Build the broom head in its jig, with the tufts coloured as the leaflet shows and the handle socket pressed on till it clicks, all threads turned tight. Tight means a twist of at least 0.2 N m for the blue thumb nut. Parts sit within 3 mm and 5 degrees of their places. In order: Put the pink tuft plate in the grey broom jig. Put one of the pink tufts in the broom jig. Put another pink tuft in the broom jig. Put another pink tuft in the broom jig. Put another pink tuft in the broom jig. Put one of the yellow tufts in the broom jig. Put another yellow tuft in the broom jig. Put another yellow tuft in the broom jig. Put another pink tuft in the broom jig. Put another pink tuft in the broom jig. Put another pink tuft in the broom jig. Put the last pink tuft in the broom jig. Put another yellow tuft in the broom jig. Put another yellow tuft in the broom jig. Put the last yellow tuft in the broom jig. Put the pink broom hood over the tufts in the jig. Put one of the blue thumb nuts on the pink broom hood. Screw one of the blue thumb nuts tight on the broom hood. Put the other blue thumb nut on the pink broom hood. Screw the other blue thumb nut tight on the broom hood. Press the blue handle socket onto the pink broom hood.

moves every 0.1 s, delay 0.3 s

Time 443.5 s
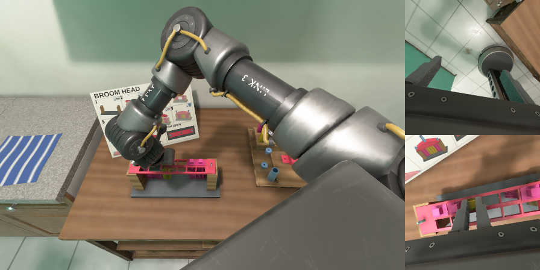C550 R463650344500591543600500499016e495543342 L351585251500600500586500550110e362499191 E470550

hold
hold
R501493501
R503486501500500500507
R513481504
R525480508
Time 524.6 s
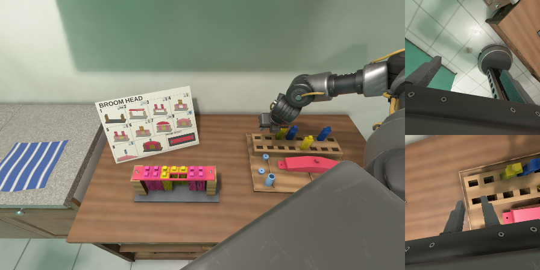C550 R571657392501591542600499498031e615557339 L351585251500600500587500550110e362499191 E470550

R529510514
R516513508500500500500
R506512503
R501507500
hold
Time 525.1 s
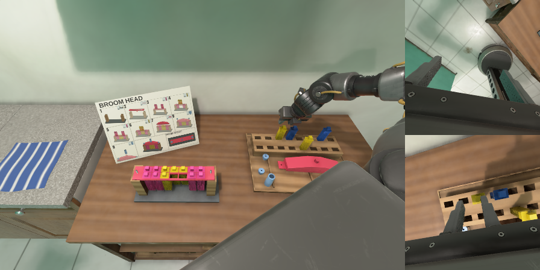C550 R594660403502591542600500497031e621558333 L351585251500600500586500550110e362499191 E470550

hold
hold
hold
R500506500
R500512500
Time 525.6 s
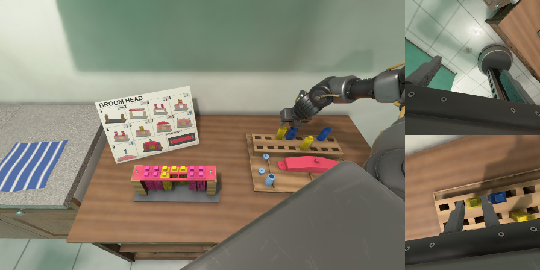C550 R596663404501591542600500497031e620559334 L351585251500600500587500550110e362499191 E470550

R500514500
R500512500
R500507500
hold
hold
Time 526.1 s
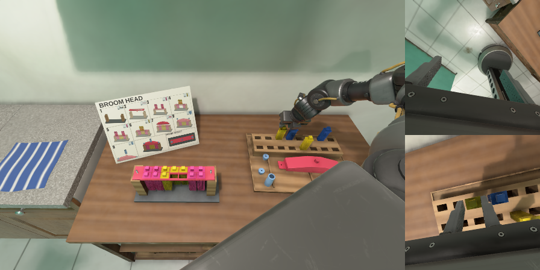C550 R596667404502591542600500497031e618560336 L351585251500600500587500550110e362499191 E470550

R500499499500500500469
hold
hold
hold
hold
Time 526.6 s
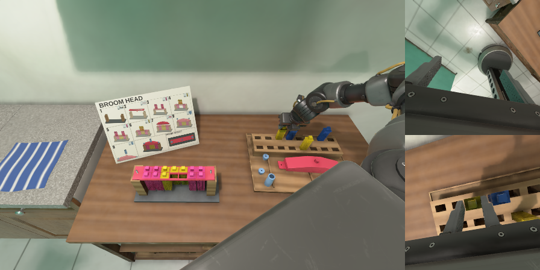C550 R596669404501591542600500497031e617561336 L351585251500600500586500550110e362499191 E470550

hold
R500499500
R500492500
R500482500
R500467500
R500454500
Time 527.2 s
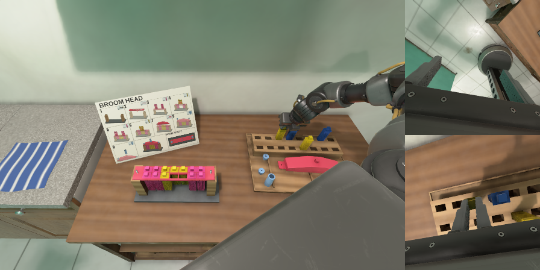C550 R596668404501591542600500497013e617561336 L351585251500600500586500550110e362499191 E470550

R500446500
R499444499
R493445496
R484449493
R471460486
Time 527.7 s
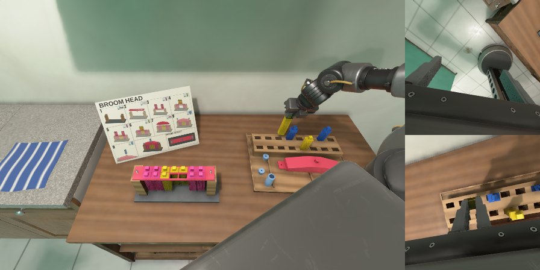C550 R595647404501590543600500497013e624555330 L351585251500600500586500550110e362499192 E470550

R460472480
R453485476e488491515 Le500500499
R450494474499499500500e482490520
R449498474
R449501473
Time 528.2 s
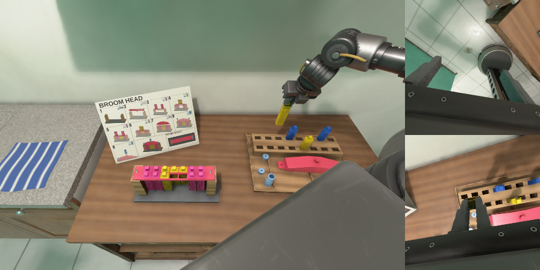C550 R582625396501590543600500497013e626551327 L351585251500600500586500550110e362499192 E470550

R449501473
R449501473e457484533
R449500473e447474534
R450499474500499500500e440470531
R450500473e432473528
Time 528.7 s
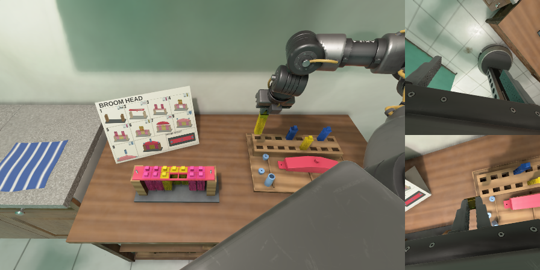C550 R555625382501591542600500498013e613547340 L351585251500600500586500550110e362499191 E470550

R450500473e425472523
R451500473e423476517
R450500473e422481510
R450499473e418479501
R451500473e423482495
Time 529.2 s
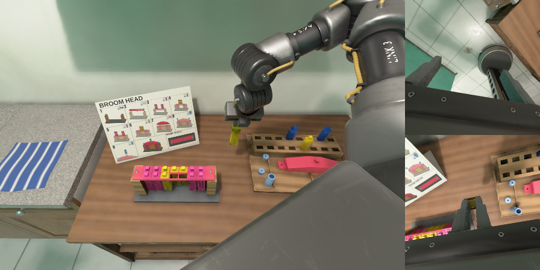C550 R528625368501590543600500499013e579532356 L351585251500600500586500550110e362499191 E470550

R450499473500499500500e428490490
R450500473e435496487
R450500473e436490480
R451500474e439488474
R453500475e448492474
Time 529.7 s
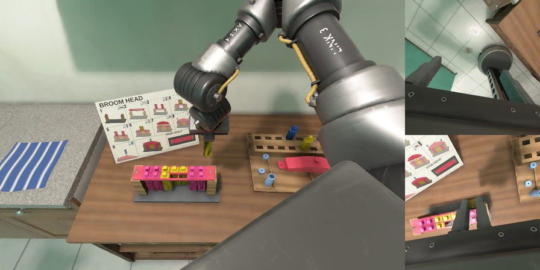C550 R501625353501590543600500499013e537523356 L351585251500600500586500550110e362499192 E470550

R457501476e458500478
R467508482e468509485
R478515488e476514490
R490517495500499501500
R498513499
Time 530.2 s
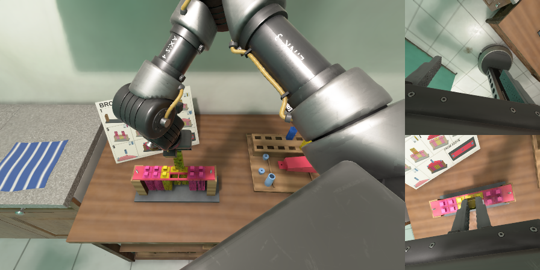C550 R476625340501590543600500499013e507520344 L351585251500600500586500550110e362499192 E470550

R500507500
hold
hold
hold
R501502500
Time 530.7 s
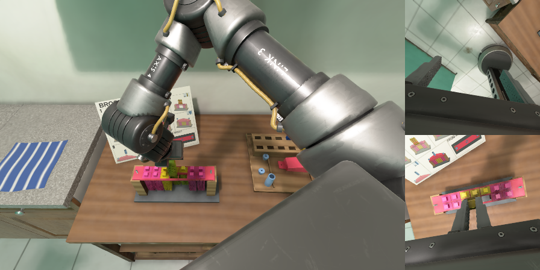C550 R472632337500590543600500500013e499526341 L351585251500600500586500550110e362499191 E470550

R502505500
R501509500
R500514500
R500524500
R500534500
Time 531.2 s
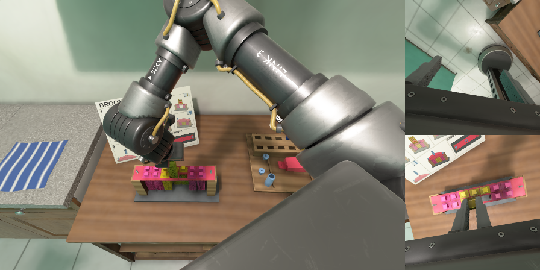C550 R472633337500590543600500500013e499527341 L351585251500600500587500550110e362499191 E470550

R500543500
R500545500e492539499
R501537500e493531498
R501527500
R500518500
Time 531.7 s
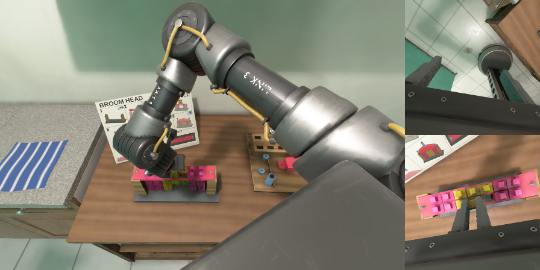C550 R472650337500590543600500500013e496541342 L351585251500600500586500550110e362499191 E470550

R500512500500500500511e504516503
R500506500
hold
hold
hold
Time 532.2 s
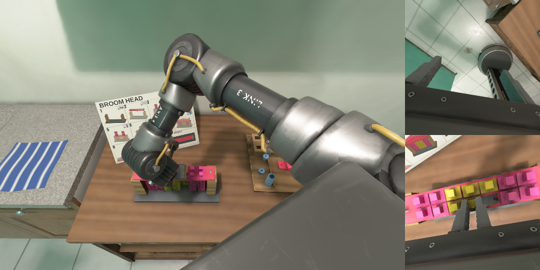C550 R472662338500590543600500500013e495554342 L351585251500600500587500550110e362499192 E470550

hold
R501492500
R504485501500500500507
R515481505
R527482509
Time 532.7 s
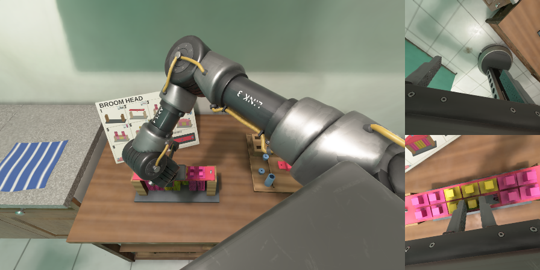C550 R472661338500590543600500500024e496554342 L351585251500600500586500550110e362499192 E470550

R540488514
R550497517e538494522
R553501518499501500500e547502525
R554502518e558508526
R553502518e561507523
